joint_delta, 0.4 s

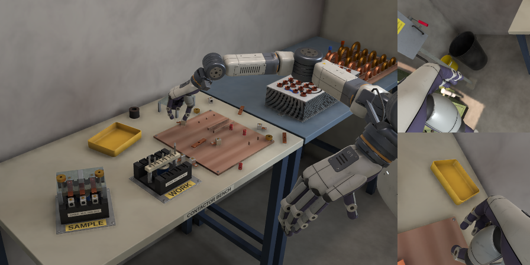R joints 104 70 -105 72 83 -51 20, 639 -558 89, 6 0 -100, 97 -24 6, 17, tips 15 25 124, 15 69 126, 6 44 74, -10 40 66, -22 39 59. L joints 129 57 -84 88 91 -98 31, 527 337 390, 0 0 -100, -100 0 0, 96, tips 15 12 123, 21 -106 124, 4 -106 125, -13 -107 122, -28 -104 102. Torso joints 556. Base. Camera 836 895 904, -16 -84 -51, -99 17 3

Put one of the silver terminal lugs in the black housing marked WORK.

R452531512420513528466501t500499501i499500500m500500500r500500500l500500500 L500500500499500500499500 B500500500
